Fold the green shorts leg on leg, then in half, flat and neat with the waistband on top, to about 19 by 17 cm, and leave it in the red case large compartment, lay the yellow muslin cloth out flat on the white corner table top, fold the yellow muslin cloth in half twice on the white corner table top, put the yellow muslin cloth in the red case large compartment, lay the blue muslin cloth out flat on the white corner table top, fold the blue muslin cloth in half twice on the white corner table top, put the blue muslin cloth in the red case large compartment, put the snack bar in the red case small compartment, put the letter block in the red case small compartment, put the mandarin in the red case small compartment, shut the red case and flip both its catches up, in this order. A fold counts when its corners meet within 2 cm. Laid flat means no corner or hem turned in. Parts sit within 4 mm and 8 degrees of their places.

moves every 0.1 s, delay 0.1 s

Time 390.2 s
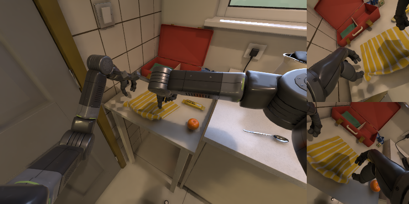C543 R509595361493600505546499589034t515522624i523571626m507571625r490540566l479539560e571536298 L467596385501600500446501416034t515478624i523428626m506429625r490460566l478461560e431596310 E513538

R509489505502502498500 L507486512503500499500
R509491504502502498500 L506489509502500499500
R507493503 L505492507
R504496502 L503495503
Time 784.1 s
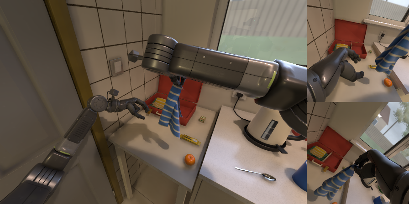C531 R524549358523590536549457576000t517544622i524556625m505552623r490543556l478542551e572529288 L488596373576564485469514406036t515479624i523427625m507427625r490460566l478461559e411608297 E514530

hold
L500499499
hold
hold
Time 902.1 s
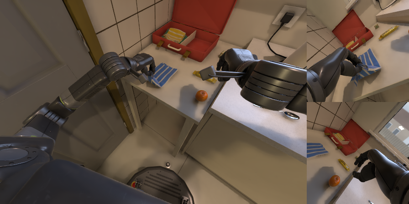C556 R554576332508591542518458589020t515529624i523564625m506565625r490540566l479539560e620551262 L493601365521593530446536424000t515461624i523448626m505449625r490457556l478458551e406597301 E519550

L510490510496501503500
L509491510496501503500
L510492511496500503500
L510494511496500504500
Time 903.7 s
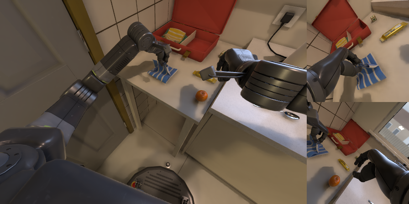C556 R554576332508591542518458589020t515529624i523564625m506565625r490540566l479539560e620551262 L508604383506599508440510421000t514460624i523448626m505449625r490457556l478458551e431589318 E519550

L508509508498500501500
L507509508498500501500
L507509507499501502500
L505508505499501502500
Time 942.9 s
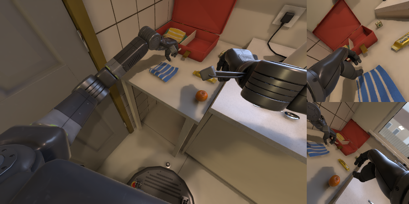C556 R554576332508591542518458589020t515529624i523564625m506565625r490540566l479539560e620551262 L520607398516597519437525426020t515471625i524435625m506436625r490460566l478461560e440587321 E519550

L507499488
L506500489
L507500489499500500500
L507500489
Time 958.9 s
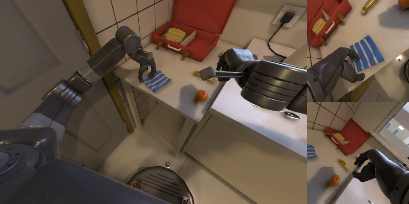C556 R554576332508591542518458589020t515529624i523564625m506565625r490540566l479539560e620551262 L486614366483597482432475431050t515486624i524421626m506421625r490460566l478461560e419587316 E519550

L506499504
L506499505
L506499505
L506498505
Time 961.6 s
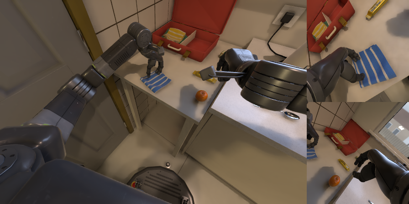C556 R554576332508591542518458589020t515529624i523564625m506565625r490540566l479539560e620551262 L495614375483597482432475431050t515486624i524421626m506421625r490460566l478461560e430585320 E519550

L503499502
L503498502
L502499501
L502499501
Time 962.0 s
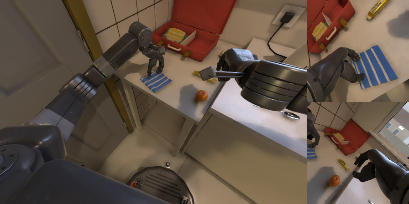C556 R554576332508591542518458589020t515529624i523564625m506565625r490540566l479539560e620551262 L496614376483597482432475431050t515486624i524421626m506421625r490460566l478461560e431585321 E519550

hold
hold
hold
L499495499t500503500i500497500m500497500
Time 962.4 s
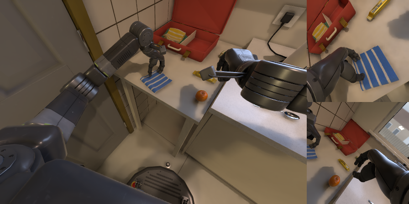C556 R554576332508591542518458589020t515529624i523564625m506565625r490540566l479539560e620551262 L497614377483597482432475431050t515486624i524421626m506421625r490460566l478461560e432584321 E519550

L499492498t500505500i500495500m500496500
L499489498501500499500t500504500m500496500
L499490497502501498500
L497491493504501496500
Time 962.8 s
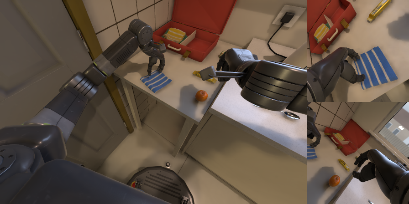C556 R554576332508591542518458589020t515529624i523564625m506565625r490540566l479539560e620551262 L497611376484597483432477431058t515490624i524416626m506416625r490460566l478461560e431584321 E519550

L495493488505501495500
L493494483506501494500
L491495481506502494500
L491496480506502494500
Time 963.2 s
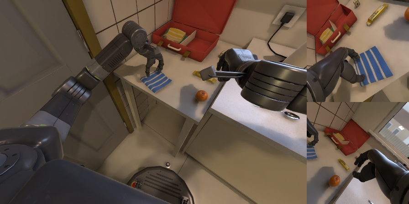C556 R554576332508591542518458589020t515529624i523564625m506565625r490540566l479539560e620551262 L494609371491599492429488430058t515490624i524416626m506416625r490460566l478461560e422587317 E519550

L491498480505502494500
L491499482505501493500
L491500482506500493500
L491501482506500493500
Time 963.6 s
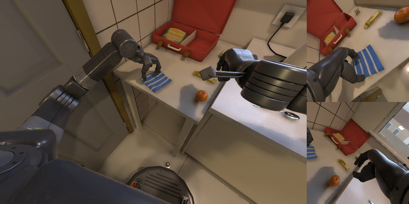C556 R554576332508591542518458589020t515529624i523564625m506565625r490540566l479539560e620551262 L491609364500600500428500431058t515490624i524416626m506416625r490460566l478461560e412591310 E519550

L491503482506500493500
L491504484506500493500
L492504485506500493500e475502479
L494506488507500493500
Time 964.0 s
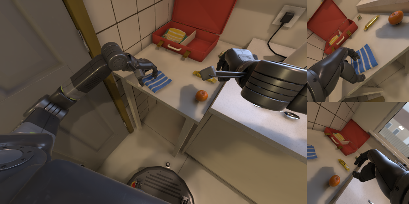C556 R554576332508591542518458589020t515529624i523564625m506565625r490540566l479539560e620551262 L488611358510599509428513432058t515490624i524416626m506416625r490460566l478461560e402593301 E519550

L496507490507500492500
L497508493506500493500
L498507495505500495500
L500504497503500497500
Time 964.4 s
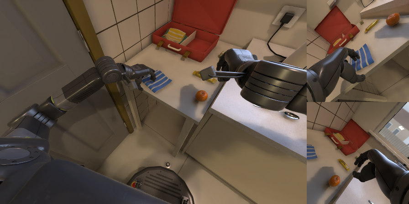C556 R554576332508591542518458589020t515529624i523564625m506565625r490540566l479539560e620551262 L487614356519597518430526433059t515490624i524416626m506416625r490460566l478461560e396595294 E519550

hold
hold
hold
L500503499t500501500m500499500
L500507499
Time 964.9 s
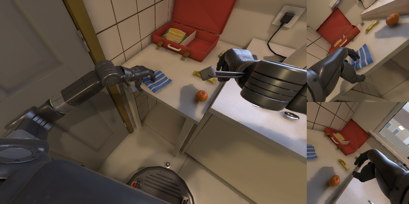C556 R554576332508591542518458589020t515529624i523564625m506565625r490540566l479539560e620551262 L487615356520596519430527434059t515490624i524416626m506416625r490460566l478461560e395595293 E519550

L500509499501500499500
L500508499
L500506499501500499500
L500503499
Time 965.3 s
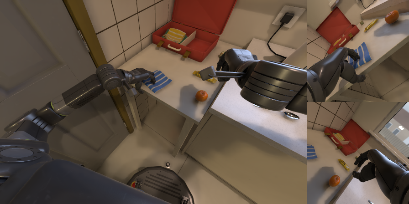C556 R554576332508591542518458589020t515529624i523564625m506565625r490540566l479539560e620551262 L487619356521596520431529434060t515491624i524416626m507415625r490460566l478461560e395597291 E519550

hold
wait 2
L500499499501500500500
L501500499
hold
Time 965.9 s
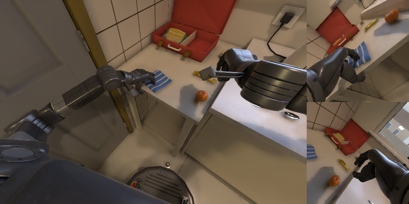C556 R554576332508591542518458589020t515529624i523564625m506565625r490540566l479539560e620551262 L487619356521596520431529434060t515491624i524416626m507415625r490460566l478461560e395597290 E519550

L501500498
L500500499t500497500m500501500
L500500499t500493500i500502500m500503500r500500499l500500499
Lt500497500i500503500m500504500r500500501l501500500
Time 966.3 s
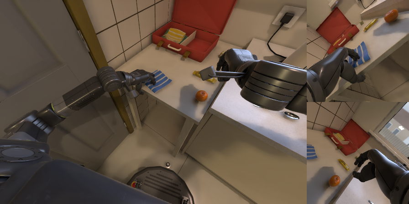C556 R554576332508591542518458589020t515529624i523564625m506565625r490540566l479539560e620551262 L487620356521596521431530434058t515489624i524416626m507416625r490460566l478461560e395597290 E519550

L499499498501500499500t500496500i500502500m500502500r500499500
L499499497501500498500t500499500m500502500r500500501
L498500496502500498500m500501500
L498499496502500498500t500495500i500503500m500503500r500500499l500500499
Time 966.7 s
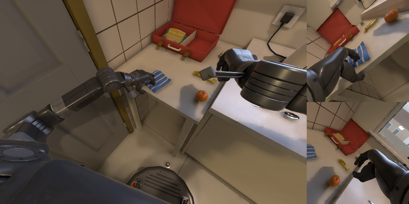C556 R554576332508591542518458589020t515529624i523564625m506565625r490540566l479539560e620551262 L487620355523595522431531434051t515485624i524418626m506419625r490460566l479461560e393597289 E519550

L498499496502500498500t500498500i500505500m500505500r500500499l499500500
L499499496502500498500t500497500i500505500m500505500
L499500496503500497500t500501500i500502500m500501500r500500501
L499500496503500497500t500495499i500502499m500502499r499500500l501500499
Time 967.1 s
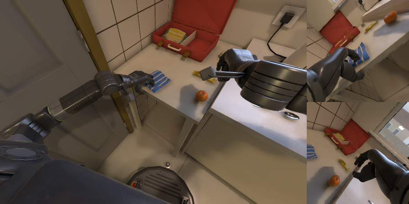C556 R554576332508591542518458589020t515529624i523564625m506565625r490540566l479539560e620551262 L487620354525594525432535436044t515482624i524423626m506423625r490460566l478461560e392597286 E519550

L498499496503500497500t500499500i500504500m500502500r500500501l501500500
L498499496503500497500t500496500i500505500m500504500
L498499496503500497500t500497500i500505500m500504500
L499499496503500496500t500496500i500506500m500504500
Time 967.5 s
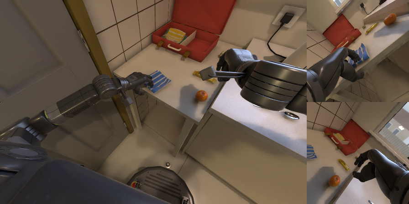C556 R554576332508591542518458589020t515529624i523564625m506565625r490540566l479539560e620551262 L486620353530591529434541437037t515479624i524427626m506426625r490460566l479461560e390598283 E519550

L499500496504500496500t500497500i500504500m500504500
L498500496504500496500t500497500i500504500m500504500
L498500496504500495500t500497500m500504500
L498500496505500495500t500496500i500504499m500504500
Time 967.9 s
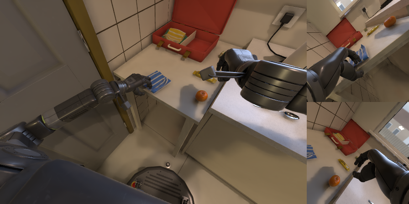C556 R554576332508591542518458589020t515529624i523564625m506565625r490540566l479539560e620551262 L485620352536587534437549440027t515474624i524433626m506432625r490460567l479461560e388599278 E519550

L498500496506500494500t500496500i500503500m500504500
L498500496506500494500i500503500m500501500r500500499
L498500496506500493500t500499500i500501500m500501500
L499500497506500494500t500497499i500502499m500502499
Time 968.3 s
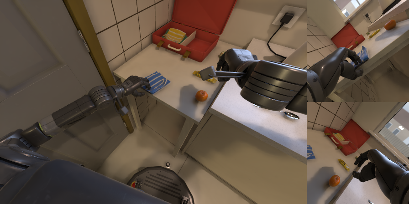C556 R554576332508591542518458589020t515529624i523564625m506565625r490540566l479539560e620551262 L485620351542582540441558444021t516471624i524436626m506434625r490460566l479461560e387601272 E519550

L500501498t500492498i499504499m500504499r500500498l500500498
Lt500499500i500501500m500500501r499500500l500500499
Lt500497500i500502500m500501500r500500499
Lt499504501i500498500m500499500r500500501l500500501
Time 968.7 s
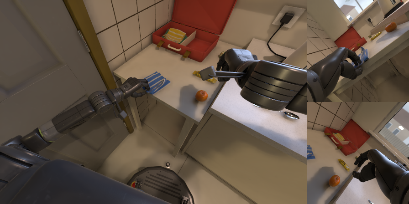C556 R554576332508591542518458589020t515529624i523564625m506565625r490540566l479539560e620551262 L485620350545578543443563446014t516466624i524438625m506437625r490460565l479461559e387602270 E519550

Li500498501
Li500497501m500499501
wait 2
Li500501500
hold
Lt500503501i500498500m500497500
L501496500498500501500t500506500i500495499m500494499
L501492500497500503500m500494500
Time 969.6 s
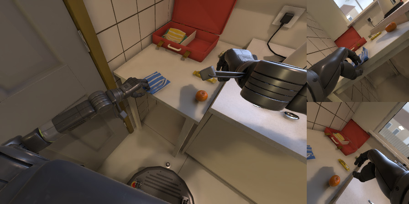C556 R554576332508591542518458589020t515529624i523564625m506565625r490540566l479539560e620551262 L485620350545579542443562446025t515473625i523433626m506433625r490460566l478461559e387602270 E519550

L501487501495500505500m500497500
L501486501493500507500
L502486502492500509500m500501500
L502486502491500511500
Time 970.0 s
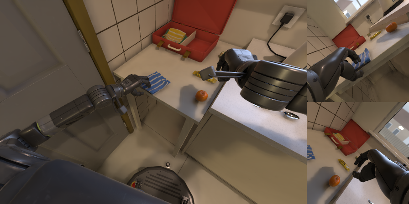C556 R554576332508591542518458589020t515529624i523564625m506565625r490540566l479539560e620551262 L485616351539585536439553441030t515476624i524430625m506430625r490460566l478461559e386597278 E519550

L502487503490500512500
L502488503489500511500
L503490503489500511500
L503491503489501511500
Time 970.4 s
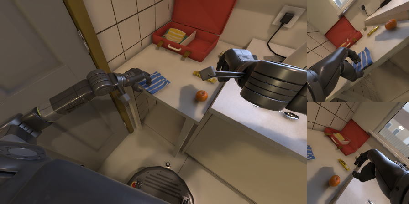C556 R554576332508591542518458589020t515529624i523564625m506565625r490540566l479539560e620551262 L485612351525594523432534435030t515476624i524430625m506431625r490460566l478461559e390593289 E519550

L504492505490501511500
L505493506490500511500
L506494509490500512500
L508495512490500512500
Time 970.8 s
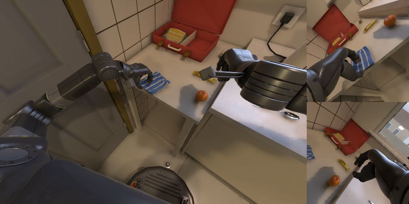C556 R554576332508591542518458589020t515529624i523564625m506565625r490540566l479539560e620551262 L486610353510599509428513432030t515476624i524430625m506431625r490460566l478461559e399591301 E519550

L510496514490500511500
L510496515490500511500
L510497516490500512500
L510497516491500511500
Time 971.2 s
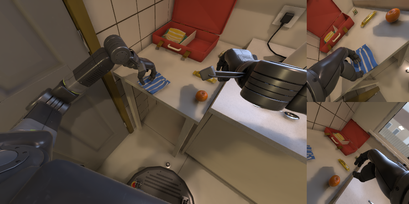C556 R554576332508591542518458589020t515529624i523564625m506565625r490540566l479539560e620551262 L489609359494600494428492431030t515476624i524430625m506431625r490460566l478461559e412588312 E519550

L511499514494500507500
L510501513497500504500
L509504513
L508506512
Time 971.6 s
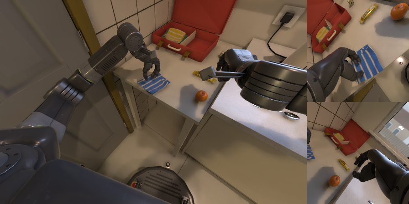C556 R554576332508591542518458589020t515529624i523564625m506565625r490540566l479539560e620551262 L492609365485598485429479433030t515476624i524430625m506431625r490460566l478461559e421586317 E519550

L506508508
L504509505
L501508502
L500507500
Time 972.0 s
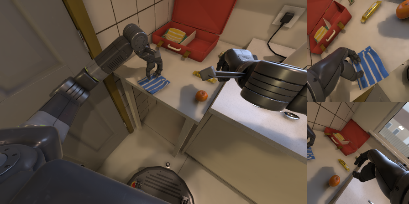C556 R554576332508591542518458589020t515529624i523564625m506565625r490540566l479539560e620551262 L494613368485598485429479433030t515476624i524430625m506431625r490460566l478461559e424587318 E519550

L500504499
hold
hold
hold
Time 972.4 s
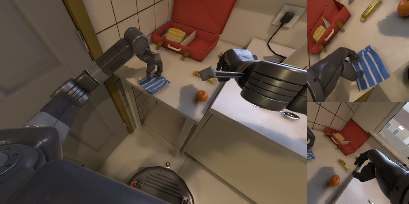C556 R554576332508591542518458589020t515529624i523564625m506565625r490540566l479539560e620551262 L494615368485598486429479433030t515476624i524430625m506431625r490460566l478461559e424587317 E519550

L500499499
L500500499
L500501499
L500501499
L501501500
L502500500
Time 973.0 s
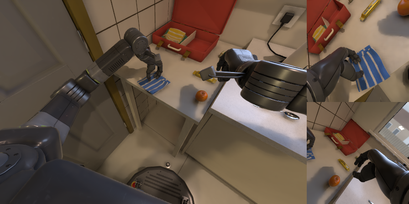C556 R554576332508591542518458589020t515529624i523564625m506565625r490540566l479539560e620551262 L494615368485598486429479433030t515476624i524430625m506431625r490460566l478461559e424588317 E519550

L502499501
L503498501
L503498501
L503499501
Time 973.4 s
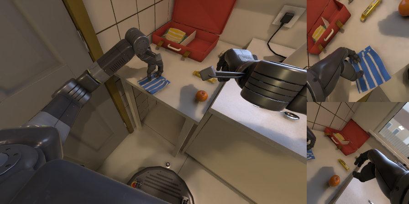C556 R554576332508591542518458589020t515529624i523564625m506565625r490540566l479539560e620551262 L496615369485598486429479433030t515476624i524430625m506431625r490460566l478461559e425587318 E519550

L503499501
L503499501
L503499501
L502499502
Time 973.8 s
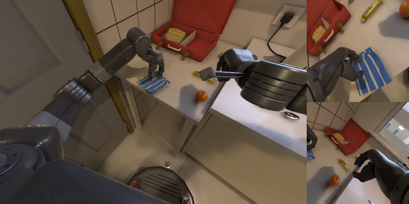C556 R554576332508591542518458589020t515529624i523564625m506565625r490540566l479539560e620551262 L497616370485598486429479433030t515476624i524430625m506431625r490460566l478461559e426587318 E519550

L503499502
L503499501
L503499500
L502498500
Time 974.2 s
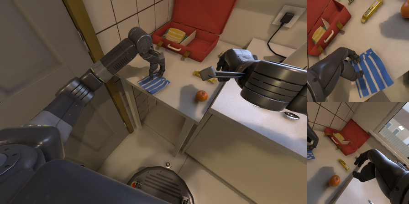C556 R554576332508591542518458589020t515529624i523564625m506565625r490540566l479539560e620551262 L498616371485598486429479433030t515476624i524430625m506431625r490460566l478461559e428587319 E519550

hold
L500499500
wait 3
L498497498
L497496497
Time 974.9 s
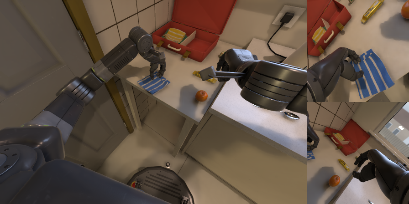C556 R554576332508591542518458589020t515529624i523564625m506565625r490540566l479539560e620551262 L498615371485598486429479433030t515476624i524430625m506431625r490460566l478461559e428587319 E519550

L494495495
L492496493
L491498492
L491500493
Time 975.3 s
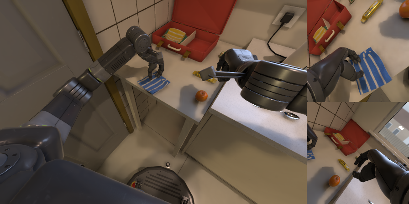C556 R554576332508591542518458589020t515529624i523564625m506565625r490540566l479539560e620551262 L495615369485598486429479433030t515476624i524430625m506431625r490460566l478461559e425587318 E519550

L493501495
L496502496
hold
L500501498
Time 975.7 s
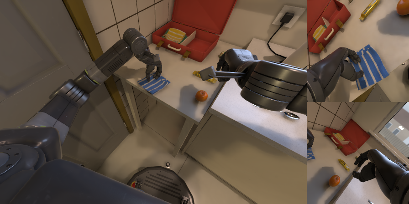C556 R554576332508591542518458589020t515529624i523564625m506565625r490540566l479539560e620551262 L493615368485598486429479433030t515476624i524430625m506431625r490460566l478461559e423588317 E519550

L500500499
L501500500
L502500501
L503499501
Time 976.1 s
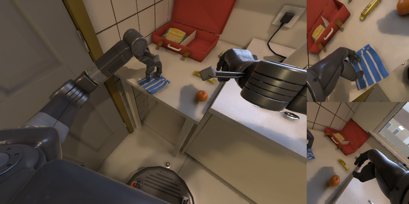C556 R554576332508591542518458589020t515529624i523564625m506565625r490540566l479539560e620551262 L494616368485598486429479433030t515476624i524430625m506431625r490460566l478461559e423588317 E519550

L502499501
L502499501
L503499501
L504499501
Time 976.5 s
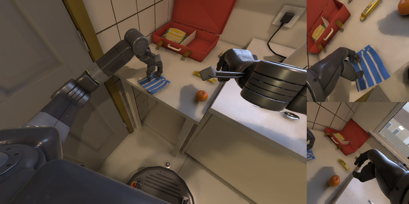C556 R554576332508591542518458589020t515529624i523564625m506565625r490540566l479539560e620551262 L495616369485598486429479433030t515476624i524431625m506431625r490460566l478461559e424588317 E519550

L503499502
L503499502
hold
Li500500501
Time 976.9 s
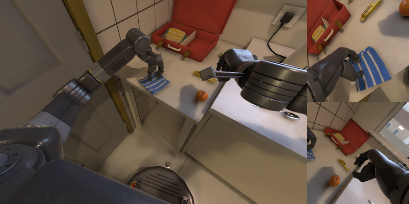C556 R554576332508591542518458589020t515529624i523564625m506565625r490540566l479539560e620551262 L496616370485598486429479433030t515476624i523431625m506431625r490460566l478461559e425588318 E519550

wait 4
L500499499i501499500
L501499500
L502499501
L503499501
L503499501
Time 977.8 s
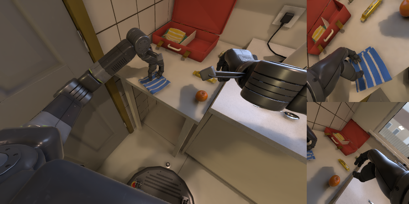C556 R554576332508591542518458589020t515529624i523564625m506565625r490540566l479539560e620551262 L497616370485598486429479433030t515476624i524431625m506431625r490460566l478461559e426588318 E519550

L503499502i500498500
L503499502
L503499501
hold
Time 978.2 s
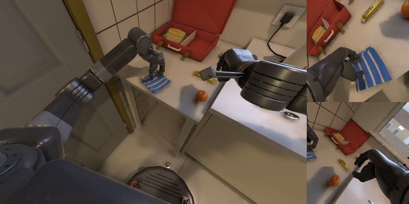C556 R554576332508591542518458589020t515529624i523564625m506565625r490540566l479539560e620551262 L498616371485598486429479433030t515476624i524431625m506431625r490460566l478461559e428587319 E519550

Li499499500
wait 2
L499496499t500506500i500492500m500494500
L499492499t500510500i500486500m500489500
L499488499501500499500
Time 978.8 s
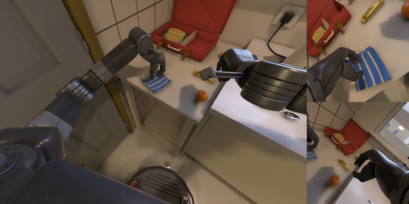C556 R554576332508591542518458589020t515529624i523564625m506565625r490540566l479539560e620551262 L498615371485598486429479433037t515479624i523425625m506427625r490460566l478461559e428587319 E519550

L498487497502500498500i500497500
L495487493504500496500
L492488488505500494500
L489490484505500494500i500501500
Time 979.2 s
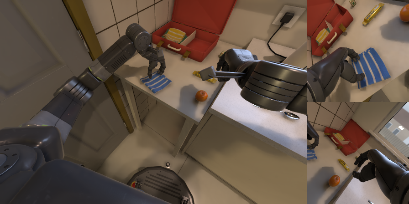C556 R554576332508591542518458589020t515529624i523564625m506565625r490540566l479539560e620551262 L497611370489599490428485432051t515486624i523419625m506420625r490460566l478461559e423587317 E519550

L488492483505500494500
L488496483506500493500
L489499483507500492500
L489501483507500492500
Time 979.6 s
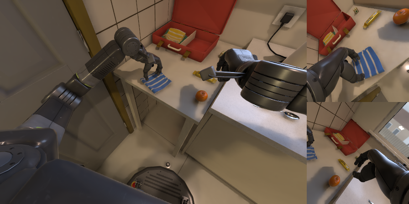C556 R554576332508591542518458589020t515529624i523564625m506565625r490540566l479539560e620551262 L493609364498600498428497431051t515486624i523420625m506420625r490460566l478461559e412590311 E519550

L489501483507500491500
L489503483508500491500
L490504484508500492500e471502476
L492506487508500492500
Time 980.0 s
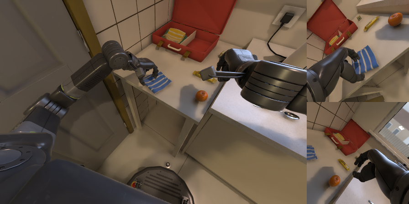C556 R554576332508591542518458589020t515529624i523564625m506565625r490540566l479539560e620551262 L489610357510599509428514432051t515486624i523420625m506420625r490460566l478461559e400593301 E519550

L494506490507500491500
L496507492506500492500
L498506495505500495500
L499503497503500497500
